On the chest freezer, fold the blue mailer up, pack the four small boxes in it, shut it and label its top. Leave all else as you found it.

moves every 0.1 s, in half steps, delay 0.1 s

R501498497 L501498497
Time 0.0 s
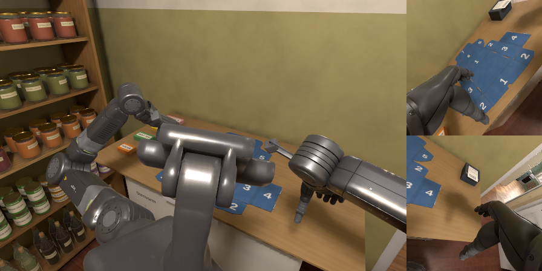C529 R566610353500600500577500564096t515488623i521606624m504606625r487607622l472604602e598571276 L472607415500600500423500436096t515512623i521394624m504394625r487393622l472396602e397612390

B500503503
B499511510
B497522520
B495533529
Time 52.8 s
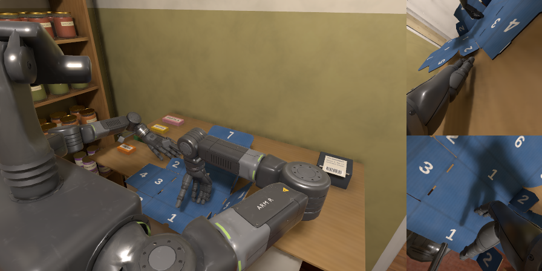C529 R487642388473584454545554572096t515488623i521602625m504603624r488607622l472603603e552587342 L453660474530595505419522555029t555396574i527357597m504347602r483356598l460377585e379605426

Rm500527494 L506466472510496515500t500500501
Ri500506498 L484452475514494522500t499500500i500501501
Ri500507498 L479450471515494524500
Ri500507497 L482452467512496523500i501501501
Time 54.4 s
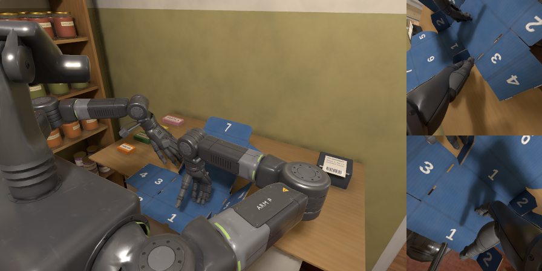C529 R487642388473585454545553572096t515488623i521605624m504604624r488607622l472603603e551587342 L455632446479585549415460534027t555396574i526359600m504349605r483356598l460377585e368581427

Ri501507497m500525495 L552520470538490507500i500497496m501497497e571490512
L540520485524492504500i500498497
Ri500507497m500524495 L520512494i500497497m500497497
L498498504497500499500
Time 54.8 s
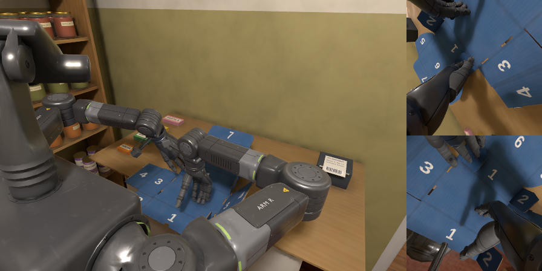C529 R487642388473585454544553572096t515488623i522606624m504604625r488607622l472603603e551586342 L463634441472571564415450518029t555396574i526358599m506347602r483356598l460377585e381579429

L480488510487506499500m499498498
L464484522474510495500i501499498
Ri500507497 L452488537460512492500m499499499
Rm500524495 L449500551453512489500i500501500
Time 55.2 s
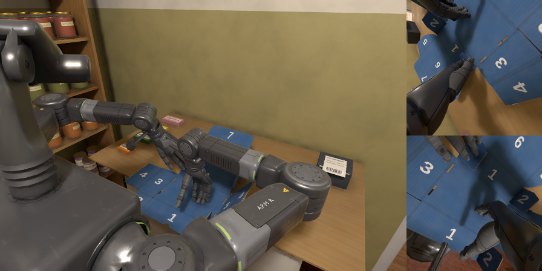C529 R487642388472585454544553572096t515488623i521606624m504604625r488607622l472603603e551587342 L458633443476579557415455527031t555396574i527356596m505344599r483356598l460377585e376578429

Ri500507496 L452512556452512487500m500502502
L457528555457510484500m500501501
L460536553463508483500m500501502
L447532540465506486500m500501502
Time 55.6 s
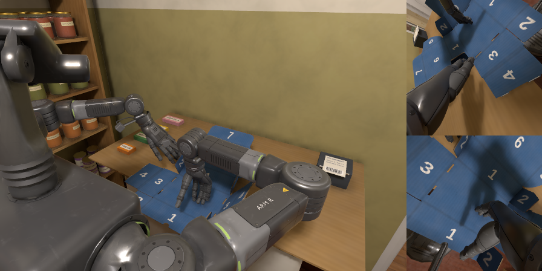C529 R487642388473585454544553572096t515488623i521607624m504604625r488607622l472603603e552587342 L449636453488594532414474545030t555396574i527357597m504345600r483356598l460377585e365583426

L429518523464504494500
L425508509467502500500
L438504503472500501500
L463502502484500501500
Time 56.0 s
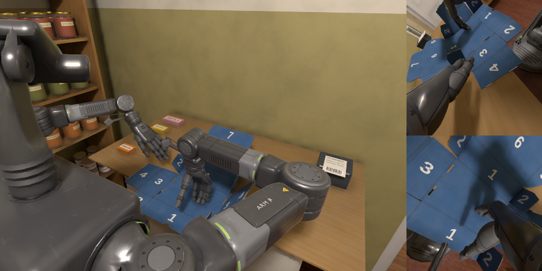C529 R487642388473585454545553572096t515488623i521607624m504604625r488607622l472603603e552586342 L436640456493599509415489551030t555396574i527357597m504346602r483356598l460377585e359588424

Ri501507496 L487500501e494494499
hold
L503500501499500503500
hold
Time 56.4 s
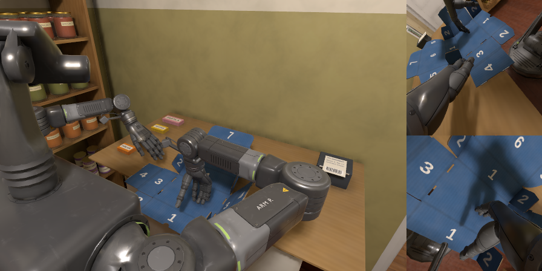C529 R487642388473585454545553572096t515488623i521607624m504604625r488607622l472603603e552587342 L432640456493600505415492552030t555396574i527357597m504346602r483356598l460377585e357588423

Ri500508496
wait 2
L507502503
L507504503
hold
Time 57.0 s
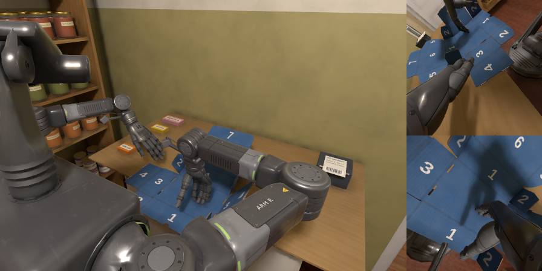C529 R487642388473585454544553572096t515488623i521608623m504604625r488607622l472603603e552587342 L433640456492600504415491552030t555396574i527357597m504346602r483356598l460377585e357588423

Ri501507496
hold
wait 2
L475508468499500498500
L447516434498500497500
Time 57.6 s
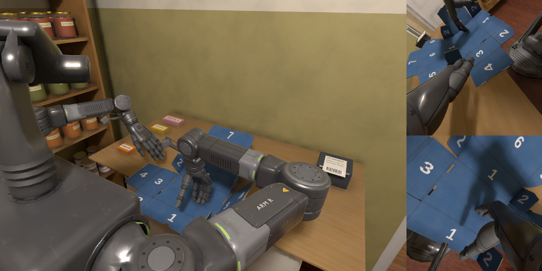C529 R487642388473585454545553572096t515488623i521607623m504604625r488607622l472603603e552587342 L433641456493600504415491552030t555396574i527357597m504346602r483356598l460377585e358588423

Rm501524495 L427522414497500495500
L428520411496500493500
L432520413496500493500
L434522414495500496500
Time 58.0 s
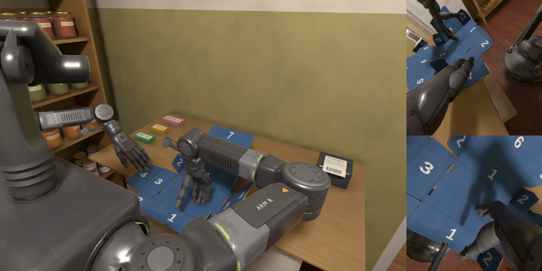C529 R487642388473585454545553572096t515488623i521608623m504604625r488607622l472603603e552587342 L419645439496600503415496552030t555396574i527357597m504346602r483356598l460377585e341589414

L436526417494500494500
L444534422493500493500
L465554437491500489500
L487576449488500484500
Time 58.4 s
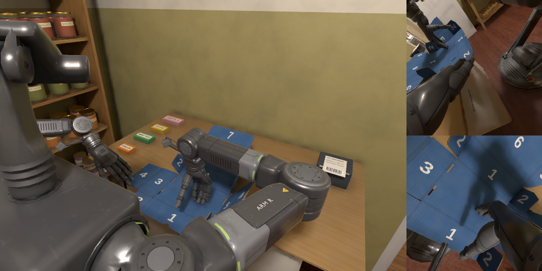C529 R487642388473585454545553572096t515488623i521608623m504604625r488607622l472603603e552587342 L406650423501600500415501552030t555396574i527357597m504346602r483356598l460377585e326586400

L504592462486500481500
Ri500506497m500523495 L513598468487500480500
L528580469490500485500
Ri500505497 L538558467493500488500e522522524
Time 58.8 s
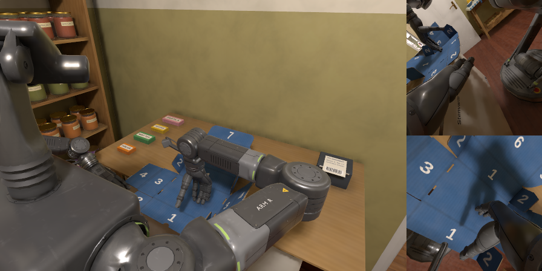C529 R487642388473585454545553572096t515488623i521608623m504604625r488607622l472603603e552587342 L407668414514599491416516551030t555396574i527357597m504346602r483356598l460377585e325589398

L546522469
L543496475
L526470489501500502500
L504452502503500505500
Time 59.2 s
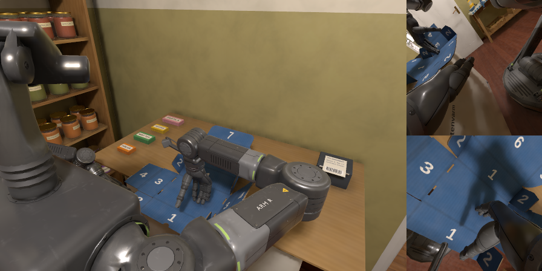C529 R487642388473585454545553572096t515488623i521608623m504604625r488607622l472603603e552587342 L415672408517598489416521551030t555396574i527357597m504346602r483356598l460377585e328592402

Ri500505497 L496440509507500512500
L497436507509500518500
L503436505512500523500
Ri500504497 L509438504512500523500
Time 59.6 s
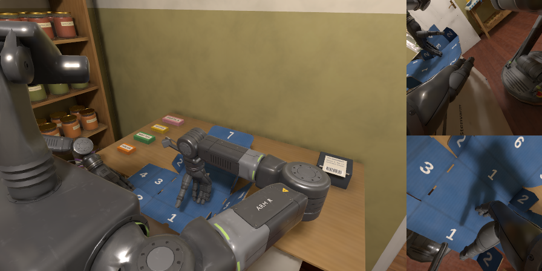C529 R487642388473585454545553572096t515488623i521608623m504604625r488607622l472603603e552587342 L414660409509599494415511552029t555396574i527357597m504346602r483356598l460377585e326588400

L517438501513500525500m500503502
L522438498513500525500
L526440496513500525500m500501500r499499500
L529444494513500525500m500497496r499499499
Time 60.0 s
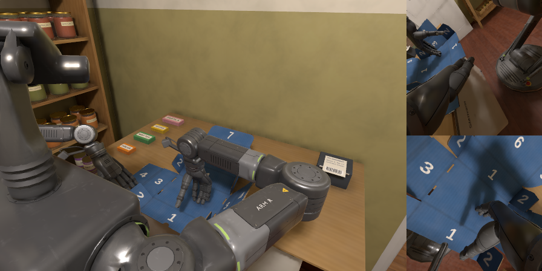C529 R487642388473585454545553572096t515488623i521608623m504604625r488607622l472603603e552587342 L416648409493600504415492552028t555396574i527357597m504350605r483356598l460377585e328587402

Ri500504498 L539448490513500525500m500497497e551490551
L545454486513500525500r500499498e568488559
L550460483513500525500m500498498r500499498e580484563
L553468479513500525500m499497497
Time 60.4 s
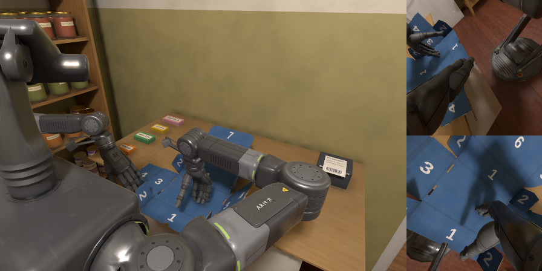C529 R487642388473585454545553572096t515488623i521608623m504604625r488607622l472603603e552586342 L422638407476596513418473550028t555396574i527357597m505349604r482357600l460377585e337585411

L557478474514500527500r500498497
L559490470514500527500m499496496
Rm501524495 L556508469512500523500m499497496
L549522472510500520500
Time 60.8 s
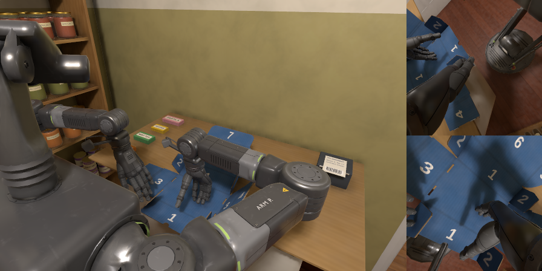C529 R487642388473585454545553572096t515488623i521608623m504604625r488607622l472603603e552587342 L432635402460589523425454547030t555396574i527357597m504346601r482358601l460377585e358582424

Ri500504498 L532520483506500513500m500498497
L513508494m500499499
L493492507498500497500
L477484517494500490500
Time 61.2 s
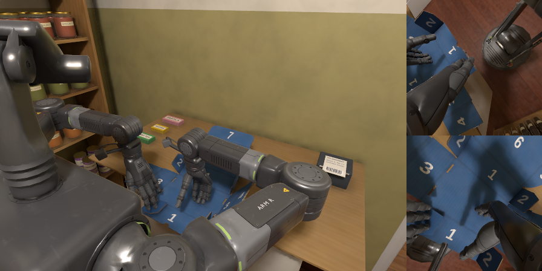C529 R487642388473585454544553572096t515488623i521608623m504603625r488607622l472603603e551587342 L436637399453585526428447545031t555396574i527357597m504344599r482358601l460377585e372583428

L460484527490500480500m500501502
L447492536487500475500m500502502
Rm500525494 L439508538485500472500m500502503
L437524535482500471500
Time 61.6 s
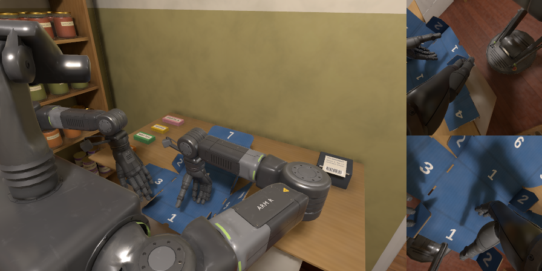C529 R487642388473585454544553572096t515488623i521608623m504603625r488607622l472603603e552587342 L428635404465592519422460548030t555396574i527357597m504346601r482358601l460377585e356583423

L441534534482500471500
L444538539484498470500m500500499
L444530558484498470500m500499498
L444518573485500472500
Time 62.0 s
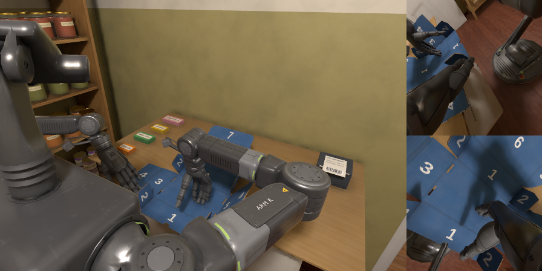C529 R487642388473585454545553572096t515488623i521608623m504604625r488607622l472603603e552587342 L417642411485599508416483551029t555396574i527357597m504347603r482358601l460377585e333586408

L453508572488500477500m500499498
Rm501525494 L466506554492500484500
L484504531
hold
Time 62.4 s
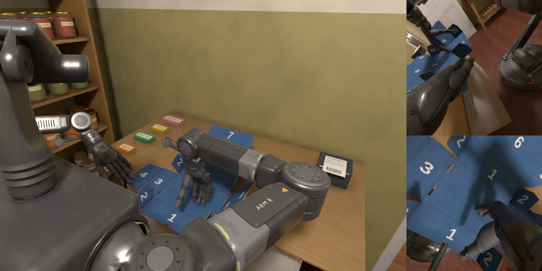C529 R487642388473585454545553572096t515488623i521608623m504604625r488607622l472603603e552587342 L409644422500600500414500552028t555396574i527357597m504349605r482358601l460377585e326585399

L504500502500502500500
hold
hold
hold
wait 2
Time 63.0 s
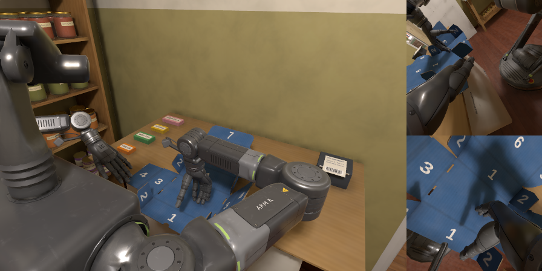C529 R487642388473585454545553572096t515488623i521608623m504604625r488607622l472603603e552587342 L408644423500600500415500552028t555396574i527357597m504349605r482358601l460377585e325585399

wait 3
Ri500503498 L487514501497490495500
L465530501493478485500
Rm500526494 L438550499489462474500
L427562496487454468500
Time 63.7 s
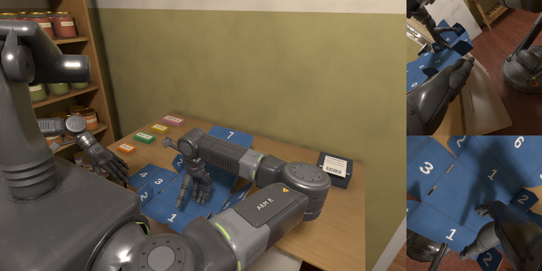C529 R487642388473585454545553572096t515488623i521608623m504604625r488607622l472603603e552587342 L404648423507600497410507544028t555396574i527357597m504349605r482358601l460377585e323584395

L442576494489450471500e465482437
Ri500503498 L471582492494452480500e479496463
Ri500499500 L511576491496460490500
L541562486499470498500
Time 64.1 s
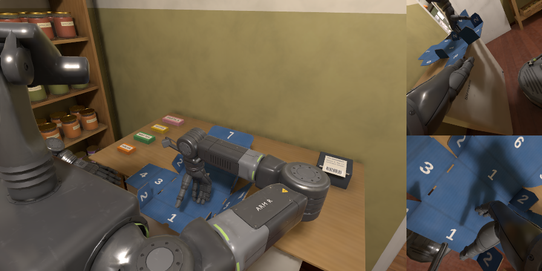C529 R487642388473585454545553572096t515488623i521607624m504604625r488607622l472603603e552587342 L395662421525597497404526512028t555396574i527357597m504349605r482358601l460377585e315581383

L563538477500484500500
Ri500502499 L572512472
L564488474
L549472481
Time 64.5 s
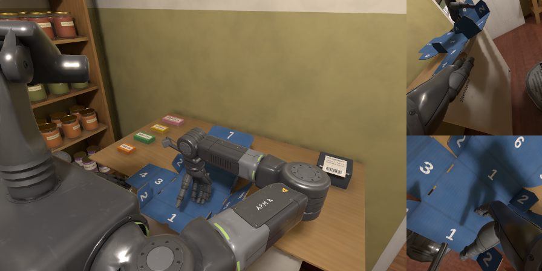C529 R487642388473585454545553572096t515488623i521602625m504604625r488607622l472603603e552587342 L406669416526597499403526502028t555396574i527357597m504349605r482358601l460377585e318583388

L534456490
L527452497500502500500
Rm500526493 L532462518500512500500
L543480539500522500500r500498497
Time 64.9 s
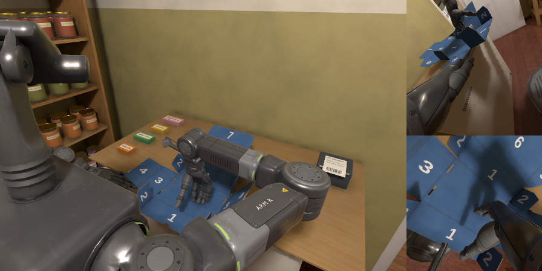C529 R487642388473585454545553572096t515488623i521601626m504604625r488607622l472603603e552587342 L412661414526597499404526503028t555396574i527357597m504349605r483358601l460377585e318583388

L551492555500530500500m500499498r500497496
Rm500525494 L552496557498532501500m500496495
L556498555498532501500
L559500553500532504500i501497498m500495493
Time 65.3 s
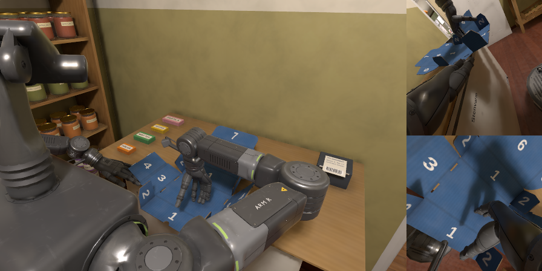C529 R487641388473585454545553572096t515488623i521601626m501607623r488607622l472603603e552586342 L420659424527596494406528522026t555396574i526359599m505351608r483358601l460377585e325588398

Rm503520496 L558496551501534506500m499494492
Rm507518497 L553490547501536506500m499494491
Rm509516498 L549482533503530508500m499494491
Rm510515499 L542472518504522510500i496498498m500495492e547494537
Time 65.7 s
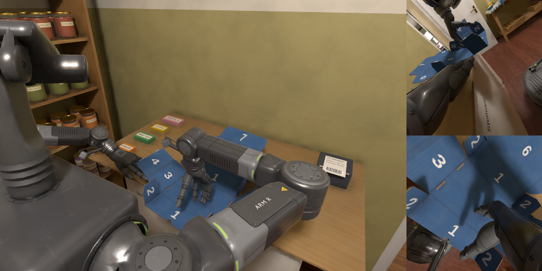C529 R488641388474585455547552572096t515488623i521601626m499610622r487607622l472603603e552586342 L428657434526596487415530543028t555396574i530357597m504349605r483358601l460377585e337593410

Rm507513500 L539464499507512515500i496499498m500496492e529480524
Rm508512500 L539460487510502520500i495499499m500496491e521474518
Rm507511500 L542458481513498525500i494501501m500496491e521468518
Rm505511500 L544460480516496530500i492501502m500494490
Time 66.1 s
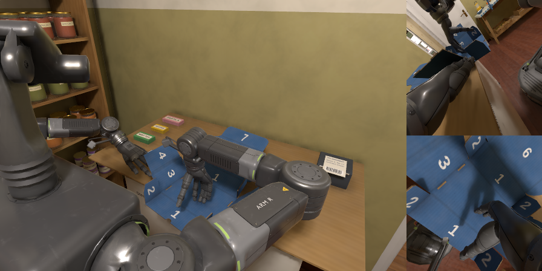C529 R488641389474586456546551572096t515488623i521601626m505610624r488607622l472603603e552586342 L435649433519598489418522552031t555396574i534353592m504348601r483358601l460377585e344591416

Rm504511500 L550466478518496533500i491502503m500495494
Rm503511500 L550474478518494533500i490502503
Rm502511499 L536482482512496523500i498499499r499497496
Li501499498m499498499
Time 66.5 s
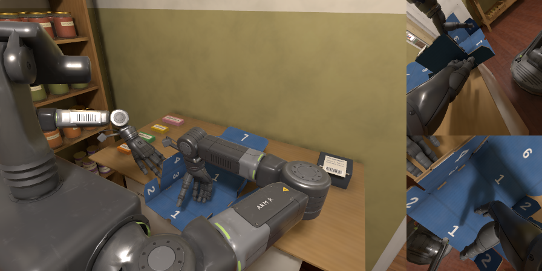C529 R488641389474586456546552572096t515488623i521601626m507607625r488607622l472603603e552586342 L442644430502600499415502553031t555396574i525357598m505344596r483358601l460377585e351585421

Rm501513499 Lm499499500
Rm501513499 Li502500499m499499501
Rm500513499 Li501500500
Lm500500501
